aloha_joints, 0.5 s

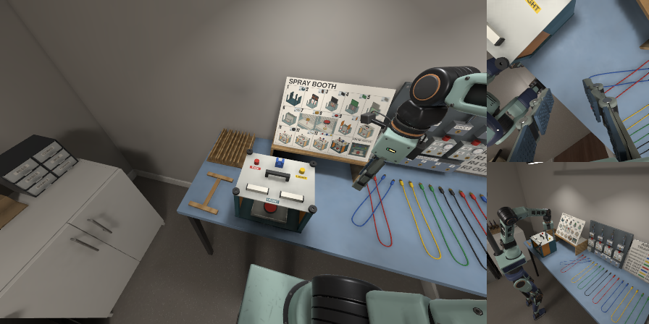R joints 89 37 95 116 -39 72 -42, 396 -109 301, 0 1 -100, 89 -45 0, 51. Torso joints 438. Base. Head 15 49. Camera -5 155 732, 64 18 -75, 27 -96 0
[1.548, 0.647, 1.657, 2.022, -0.677, 1.259, -0.737, 0.37, 0.438, 0.000, 0.000, 0.000, 0.269, 0.848]

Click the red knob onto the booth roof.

[1.591, 0.652, 1.625, 1.990, -0.681, 1.276, -0.748, 0.37, 0.438, 0.000, 0.000, 0.000, 0.268, 0.848]
